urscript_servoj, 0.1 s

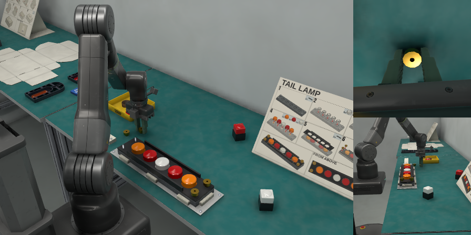R joints -39 43 95 0 42 31, 458 237 17, 0 0 -100, 13 -99 0, 25. Torso joints 410. Base. Camera -335 -735 902, 60 58 -55, 69 -73 -2
servoj([-0.6758, 0.7419, 1.6632, 0.0021, 0.7394, 0.5440])
rq_move(198)
set_torso([0.410])
set_base([0.000, 0.000, 0.0000])

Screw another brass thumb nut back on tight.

servoj([-0.6779, 0.7158, 1.6677, -0.0008, 0.7538, 0.4088])
rq_move(255)
set_base([0.000, 0.000, 0.0002])
